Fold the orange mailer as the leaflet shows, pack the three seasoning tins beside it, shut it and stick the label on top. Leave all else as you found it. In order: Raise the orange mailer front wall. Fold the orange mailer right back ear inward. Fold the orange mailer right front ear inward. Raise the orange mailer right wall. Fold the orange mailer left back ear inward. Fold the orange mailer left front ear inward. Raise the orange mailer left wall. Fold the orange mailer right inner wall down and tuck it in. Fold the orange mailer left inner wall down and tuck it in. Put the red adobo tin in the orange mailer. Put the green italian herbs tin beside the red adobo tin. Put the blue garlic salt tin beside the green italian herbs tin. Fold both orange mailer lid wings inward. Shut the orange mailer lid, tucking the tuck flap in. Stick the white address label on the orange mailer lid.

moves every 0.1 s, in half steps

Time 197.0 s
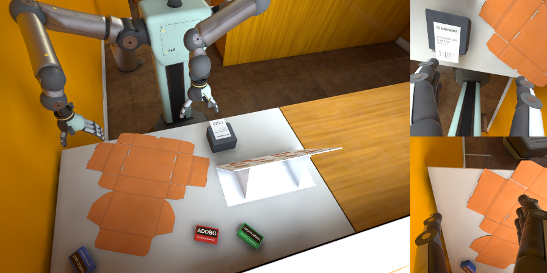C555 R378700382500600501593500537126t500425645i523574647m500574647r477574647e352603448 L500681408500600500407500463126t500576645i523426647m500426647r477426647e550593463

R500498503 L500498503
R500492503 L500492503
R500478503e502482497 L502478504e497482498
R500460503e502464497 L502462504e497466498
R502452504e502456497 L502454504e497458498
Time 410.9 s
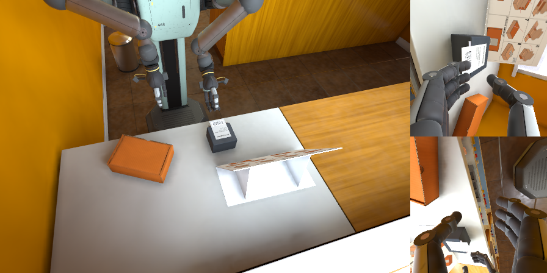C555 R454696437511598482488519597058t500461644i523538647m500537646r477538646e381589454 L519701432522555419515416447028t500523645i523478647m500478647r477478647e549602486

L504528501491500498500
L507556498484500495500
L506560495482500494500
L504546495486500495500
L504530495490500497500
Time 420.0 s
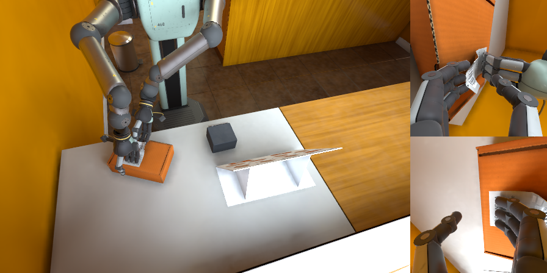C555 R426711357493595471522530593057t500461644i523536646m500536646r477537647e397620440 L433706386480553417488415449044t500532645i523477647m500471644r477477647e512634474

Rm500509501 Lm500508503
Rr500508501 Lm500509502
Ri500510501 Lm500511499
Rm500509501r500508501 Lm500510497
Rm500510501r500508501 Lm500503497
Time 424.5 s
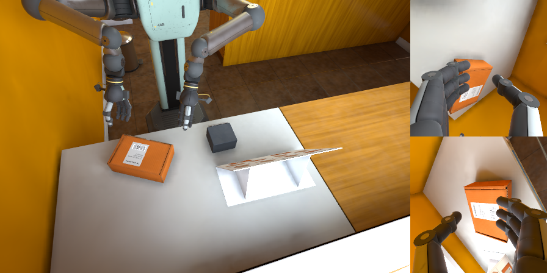C555 R414684396489587451529550582059t500461645i523538646m500538646r477538647e359600459 L485689396485577438508438422038t500533645i523477647m500477646r477477647e555619484

hold
hold
hold
hold
hold
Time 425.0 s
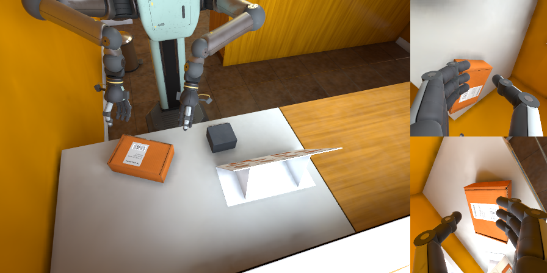C555 R414685396488587452529549582059t500461645i523538646m500538646r477538647e359600458 L485690395485577438508438422038t500533645i523477647m500477646r477477647e555619484

hold
hold
hold
hold
hold
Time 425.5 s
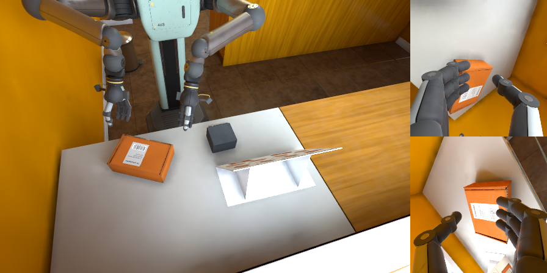C555 R414685395488587452529549582059t500461645i523538646m500538646r477538647e359600458 L485690395485577438508438422038t500533645i523477647m500477646r477477647e555619484

hold
hold
hold
hold
hold
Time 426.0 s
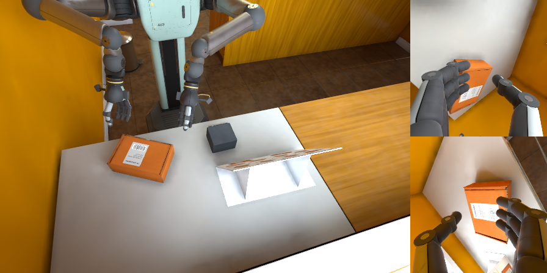C555 R414685396488587452529549582059t500461645i523538646m500538646r477538647e359600458 L485690395485577438508438422038t500533645i523477647m500477646r477477647e555619484

done
